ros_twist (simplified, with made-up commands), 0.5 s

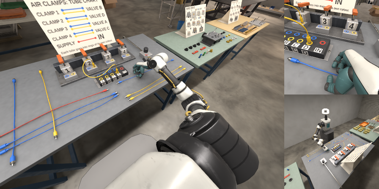R 531 -344 8, 2 51 -86, 100 -6 -1, 12, tips 18 28 107, 17 66 108, 6 43 74, -10 40 66, -21 39 60. Base. Camera 101 -50 503, 43 -38 -82, -59 -80 6

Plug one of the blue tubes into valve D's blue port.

twist: {linear: {x: 0.000, y: 0.001, z: -0.019}, angular: {x: 0.00, y: 0.00, z: 0.00}}
gripper: {position: 0.002}
thumb: {thumb_x: 0.000, thumb_y: 0.003, thumb_z: 0.000}
index: {index_x: 0.000, index_y: -0.011, index_z: 0.000}
middle: {middle_x: 0.000, middle_y: 0.000, middle_z: 0.000}
ring: {ring_x: 0.000, ring_y: 0.000, ring_z: 0.000}
little: {little_x: 0.000, little_y: 0.000, little_z: 0.000}
cmd_vel: {linear: {x: 0.000, y: 0.000}, angular: {z: 0.000}}
